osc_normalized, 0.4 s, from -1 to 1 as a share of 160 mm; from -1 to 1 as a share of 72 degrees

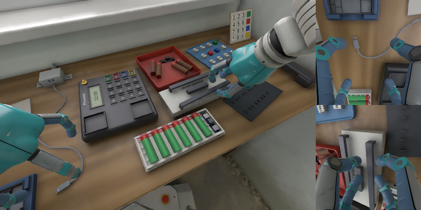R 389 -209 56, 39 14 -91, -85 44 -29, 34, tips 0 -24 123, 24 0 123, 0 24 124, -23 0 123. L 233 165 74, 0 1 -100, 46 89 1, 91, tips 0 52 123, 52 0 123, 0 -52 123, -52 0 123. Base. Head -7 53. Camera 149 -9 311, 59 -7 -80, -12 -99 0

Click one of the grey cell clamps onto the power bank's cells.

[0.008, -0.001, 0.092, -0.106, 0.276, 0.000, 0.60, 0.000, 0.018, -0.003, -0.015, 0.000, 0.001, 0.000, -0.014, 0.001, 0.016, 0.000, -0.001, 0.000, 0.000, 0.000, 0.000, 0.000, 0.000, -0.45, 0.000, 0.000, 0.000, 0.000, 0.000, 0.000, 0.000, 0.000, 0.000, 0.000, 0.000, 0.000, 0.000, 0.000, 0.000, 0.000, 0.000]
